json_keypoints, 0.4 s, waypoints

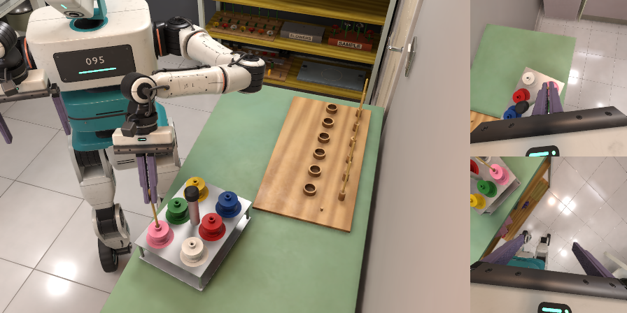R 341 -151 316, 0 0 -100, 0 -100 0, 128. L 545 97 245, 40 -6 -91, -17 -98 -1, 5. Base. Camera 1232 155 1055, -68 14 -72, 21 98 -1
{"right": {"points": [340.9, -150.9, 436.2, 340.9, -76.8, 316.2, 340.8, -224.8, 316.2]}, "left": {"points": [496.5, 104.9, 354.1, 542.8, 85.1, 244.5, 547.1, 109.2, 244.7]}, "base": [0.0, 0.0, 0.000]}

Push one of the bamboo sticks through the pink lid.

{"right": {"points": [341.0, -150.6, 436.4, 341.0, -76.6, 316.4, 341.0, -224.6, 316.4]}, "left": {"points": [496.3, 105.6, 275.7, 542.8, 87.7, 166.1, 546.4, 107.7, 166.2]}}
